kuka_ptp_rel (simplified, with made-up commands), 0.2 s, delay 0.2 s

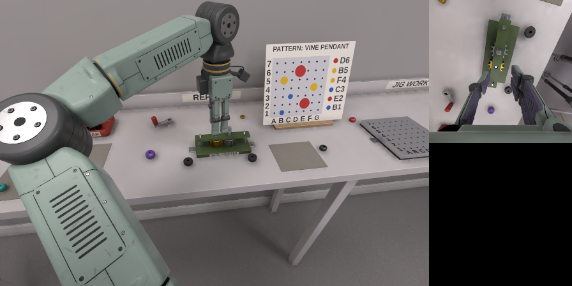R joints -51 111 74 95 67 103 21, 713 -9 108, 0 0 -100, -95 -33 0, 42. Torso joints 553. Camera 240 -1 441, 76 0 -66, -1 -100 0

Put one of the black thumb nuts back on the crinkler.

PTP_REL {A1 -6.16, A2 0.36, A3 0.51, A4 4.79, A5 -0.61, A6 -2.92, A7 -12.77}
